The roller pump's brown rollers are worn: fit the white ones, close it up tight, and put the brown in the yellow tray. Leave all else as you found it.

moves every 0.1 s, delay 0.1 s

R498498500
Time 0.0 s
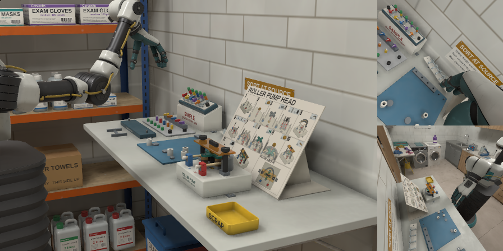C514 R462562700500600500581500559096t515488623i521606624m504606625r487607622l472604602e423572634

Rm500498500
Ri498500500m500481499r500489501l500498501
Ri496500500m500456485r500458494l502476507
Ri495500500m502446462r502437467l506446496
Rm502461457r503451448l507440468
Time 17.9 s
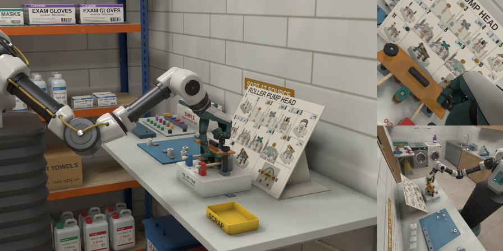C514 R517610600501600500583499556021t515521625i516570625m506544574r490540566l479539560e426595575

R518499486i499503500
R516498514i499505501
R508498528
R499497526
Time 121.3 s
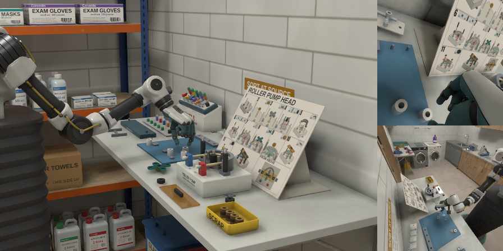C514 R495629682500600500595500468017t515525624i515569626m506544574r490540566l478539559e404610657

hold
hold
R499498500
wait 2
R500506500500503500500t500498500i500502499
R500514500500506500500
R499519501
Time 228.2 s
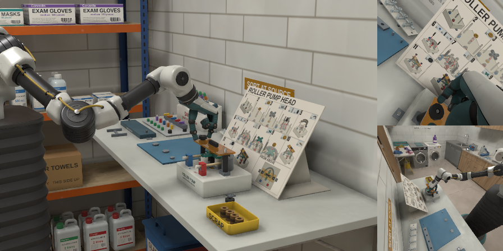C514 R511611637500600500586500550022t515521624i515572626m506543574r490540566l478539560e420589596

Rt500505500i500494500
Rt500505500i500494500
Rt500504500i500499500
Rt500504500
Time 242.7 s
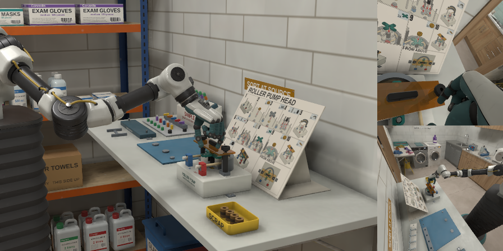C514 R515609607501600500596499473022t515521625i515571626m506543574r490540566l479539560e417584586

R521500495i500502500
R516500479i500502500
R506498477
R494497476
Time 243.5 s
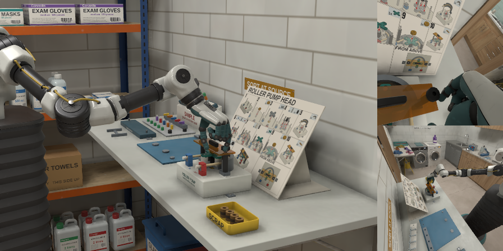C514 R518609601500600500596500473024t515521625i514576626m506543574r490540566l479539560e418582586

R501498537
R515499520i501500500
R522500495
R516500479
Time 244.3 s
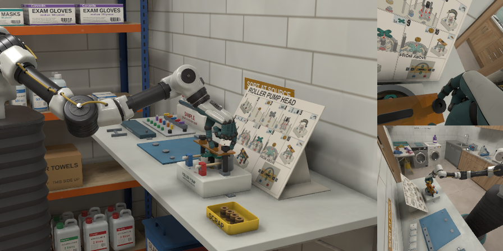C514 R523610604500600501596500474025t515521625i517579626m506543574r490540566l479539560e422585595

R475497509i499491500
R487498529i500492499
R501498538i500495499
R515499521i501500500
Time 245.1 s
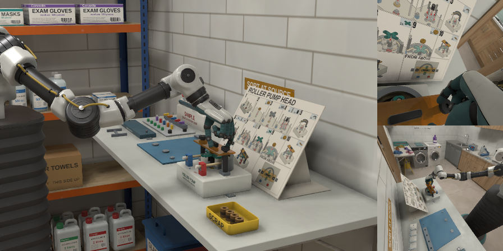C514 R523610607500600501596500474021t515521625i517571625m506543574r490540566l479539560e423587598

Ri498501500
hold
Ri499494500
Ri499492499
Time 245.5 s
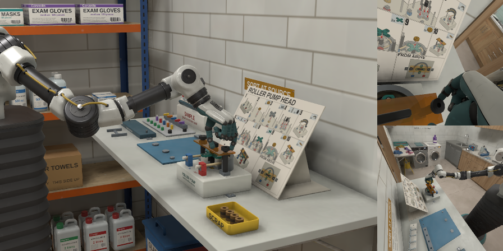C514 R523610603500600500596500473025t515521625i515578626m506543574r490540566l479539560e423585596

hold
R495498498i500490499
R489497491i501489499
R482497489
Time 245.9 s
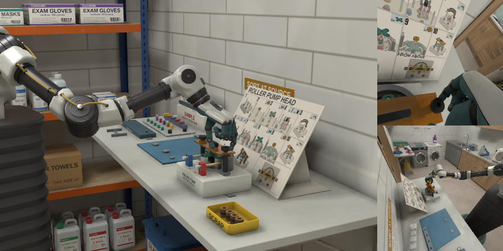C514 R523610603500600500596500473025t515521625i514578626m506543574r490540566l479539560e423585596

R476497498i501487498
R478497514i502488498
R490498532i502491498
R504499534i500503501
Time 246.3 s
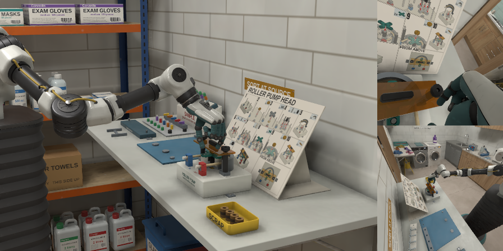C514 R515609604501600500596499473019t515521625i515566624m506543574r490540566l479539560e417582585

R517500515i499507501
R521500490
R514499478
R503498477
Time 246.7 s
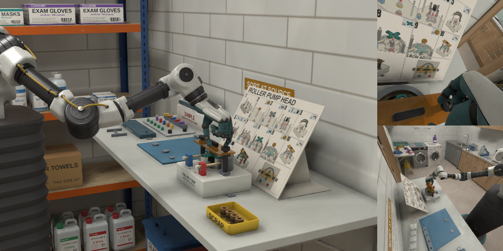C514 R522610608500600501596501473021t515521625i516570625m506543574r490540566l479539560e422587598

R492497476i498504501
R482498478
R475498492
R477498512i500490499
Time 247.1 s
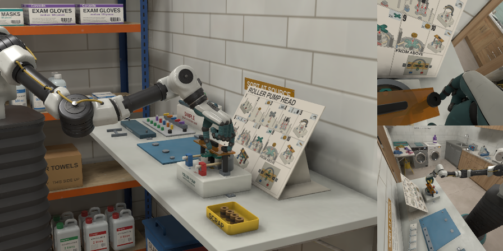C514 R520610600500600500596500473025t515521625i514579626m506543574r490540566l479539560e420583589

R490498532i500494499
R504499536i500497500
R517499516i501500500
R521499491i501501500
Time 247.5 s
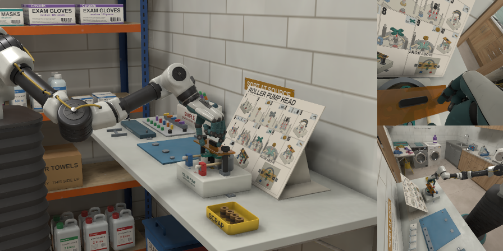C514 R517609611500600500596500473022t515521625i514571625m506543574r490540566l479539560e419588593

R515499478
R503498476
R492498476
R482498479i498500500
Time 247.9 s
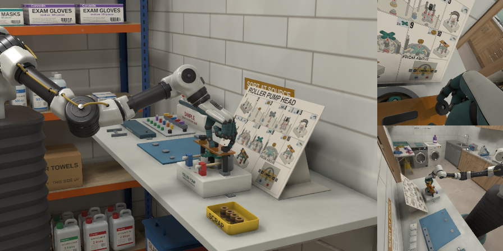C514 R523610605500600501597500474025t515521625i517577626m506543574r490540566l479539560e423586597

R476498494i498492500
R477497513i499490500
R489498532i500492499
R504499536i500497499
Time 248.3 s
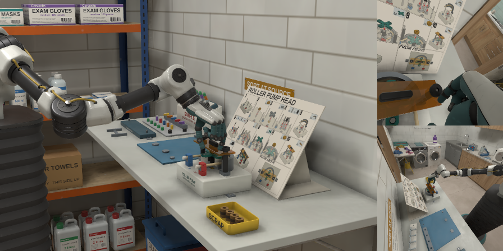C514 R515609603501600500596499473022t515521625i514572626m506543574r490540566l479539560e417582585

R517499516i500501500
R521499491
R515499477
R504498476i500501500
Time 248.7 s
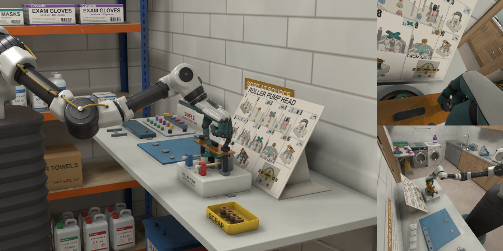C514 R522610608500600500596500473021t515521625i515570625m506543574r490540566l479539560e422587598

R491498475
R482498478i498501500
R476498494i498492499
R477497514i500491499
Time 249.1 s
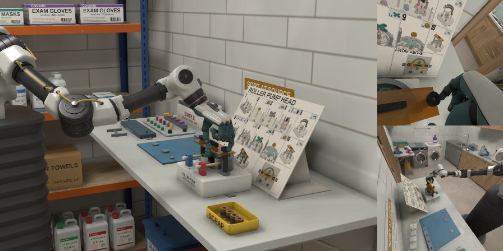C514 R520610600500600500596500473025t515521625i514578626m506543574r490540566l479539560e420583589

R489498532i500495499
R504499536i500498500
R518499516i501500500
R521499491
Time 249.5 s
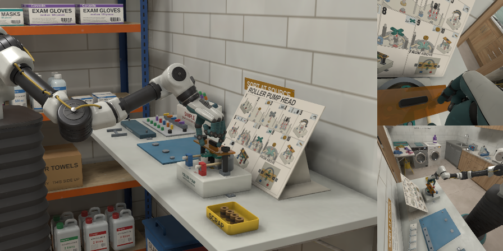C514 R517609611500600500596500473022t515521625i515572625m506543574r490540566l479539560e419588593

R514499478
R505498479
R500497484i498503501
Ri498502501
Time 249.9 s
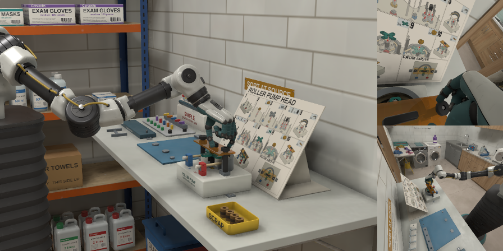C514 R524609606500600501596500474023t515521625i517574626m506543574r490540566l479539560e423586598

Ri497497500
Ri498495499
R495499498i499493499
R489499493i500492499
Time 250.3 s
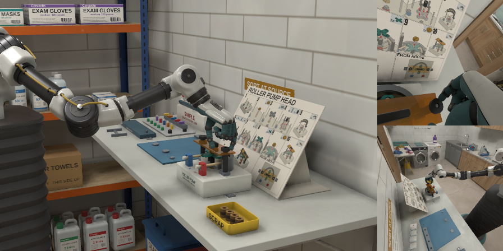C514 R523609603500600500596500473025t515521625i514577626m506543574r490540566l479539560e423585596

R482499490
R476499498i501490499
R478498514i501490498
R490498531i501493499
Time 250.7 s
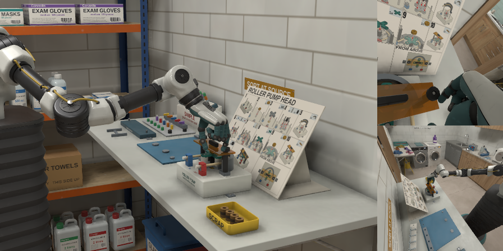C514 R517610601500600500596500473022t515521625i514571625m506543574r490540566l479539560e418582586

R504498534i501500500
R517499515i500504501
R521499491
R514499478
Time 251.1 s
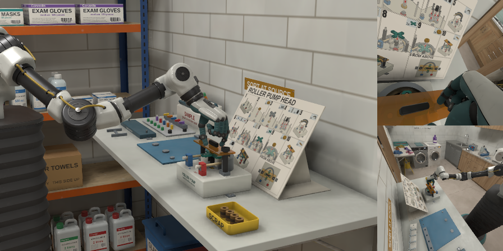C514 R520610610500600500596500473021t515521625i515571625m506543574r490540566l479539560e421588597

R503498477
R492498474i498505501
R483499478i498503500
R476501493i498496499
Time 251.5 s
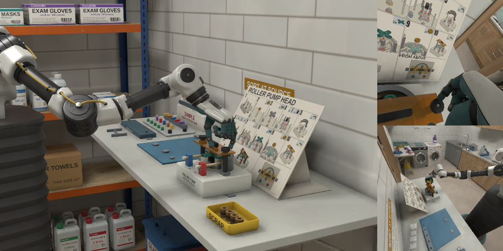C514 R523609604501600501597499474025t515521625i516577626m506543574r490540566l479539560e422585594

R477502512i499496500
R490500531i499495500
R504498535i500498500
R516499517
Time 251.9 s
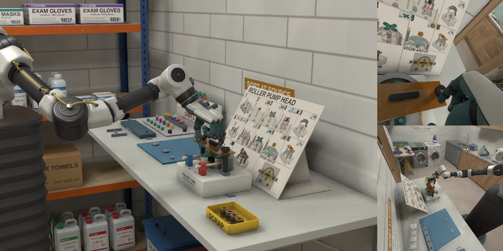C514 R516610608501600501596500473022t515521625i514573626m506543574r490540566l479539560e418585587

R520499492i501500500
R514499478
R507498478500495500500
R506499482499479500500
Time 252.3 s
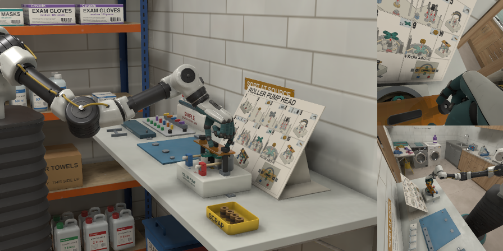C514 R523610607500600501597500474021t515521625i517570625m506543574r490540566l479539560e423587598

R507501487499465500500i498502500
R505500494500460499500i498499500
R501498500500459499500
R499497502500463499500i500499500
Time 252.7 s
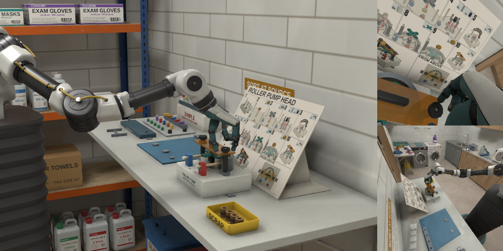C514 R526611602499600500598501522023t515521625i515573626m506543574r490540566l479539560e424580593

R498497502500468499500
R498497501500472500500
R498498500500475500500
R497498501501484500500
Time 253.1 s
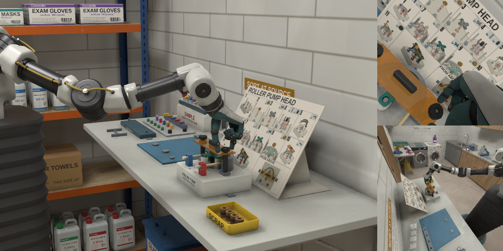C514 R526610602500600500578500562022t515521625i515573626m506543574r490540566l479539560e430574597

R497498502500493499500
hold
R496497500
hold
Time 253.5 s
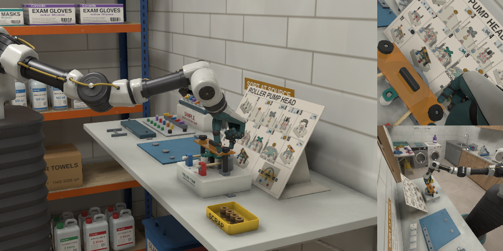C514 R527611603500600500571500570022t515521625i515573626m506543574r490540566l479539560e433569602

hold
hold
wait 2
R496499501
hold
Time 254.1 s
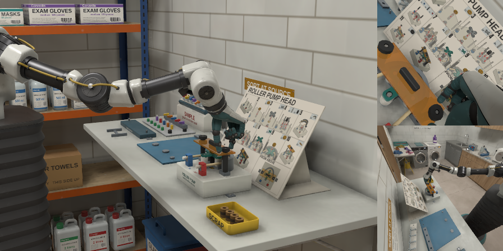C514 R526610602500600500572500570022t515521625i515573626m506543574r490540566l479539560e433569602

hold
hold
R497497499500511500500t500502500i500497500
R497497499500522500500t501506499i501493499m500500499l500500499
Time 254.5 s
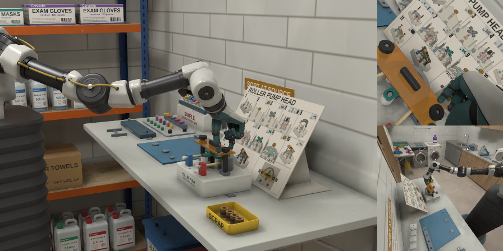C514 R526611603500600500573500569022t515521625i515573626m506543574r490540566l479539560e433570602

R496498500500527500500t500502500i500498500m500500501l501500500
R497498502501521500500m500500501
R497498502501511500500
hold
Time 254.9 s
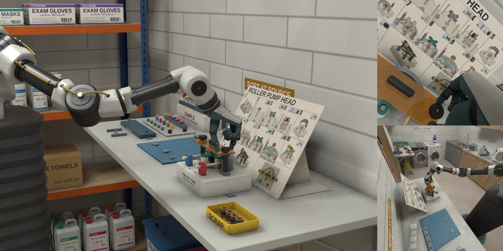C514 R526610602500600500590500543018t515524625i515570626m506543574r490540566l479539560e426577593

hold
hold
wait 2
R499498501
hold
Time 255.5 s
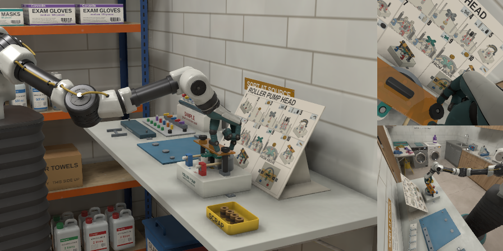C514 R526611602500600500591500541019t515524625i515570626m506543574r490540566l479539560e426577593

hold
hold
Rt500506500i500493500
hold
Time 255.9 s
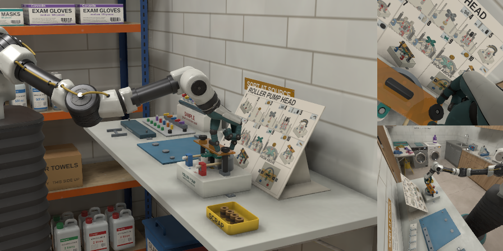C514 R526611603500600501591500542018t515524625i515570626m506543574r490540566l479539560e426577593

Rt500506500i500493500
Rt500505500i500498499
Rt500506498i501490497
Rt502519493i504478492m500500497r500500498l500500498
Rt503530487i506467485r500500497
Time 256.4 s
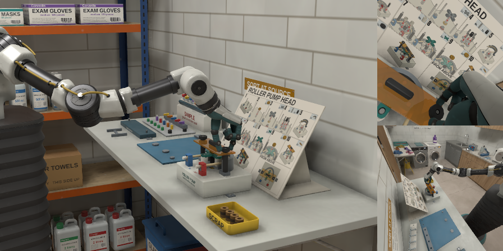C514 R526611603500600501591500542010t515530624i515566626m507543575r490540566l479539559e426577593

Rt504533485i507464483m500500497r500500497l500500497
R497497500500502500500m500500497r500500497
R497497500499516500500m500500497r500500497l501500497
R498497500499531500500m500500497r500500497
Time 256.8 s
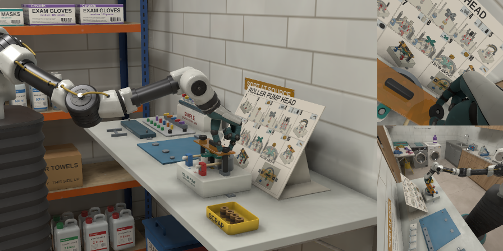C514 R526611603500600501592500539008t515531624i515564625m507544570r490540562l479539556e426577593

R498497500500540500500m500500497r500500497l500501498
R498498500500544499500m500500497r500501497l500500498
R497497500500540500500
R497497500499531500500m500500497l500501498
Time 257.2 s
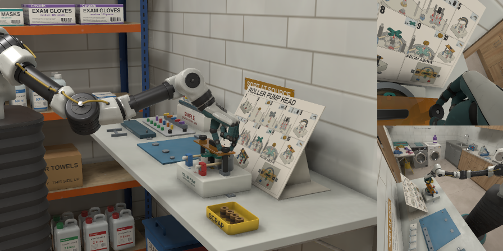C514 R526611603500600500599500483008t513531624i515564625m507544566r491540558l479540553e424583596

R497497499499525500500t507532486r499501499
R497497498499524500500
R497497498500520500500t509532486m500501499r499501499l500501499
R496497499500514501500
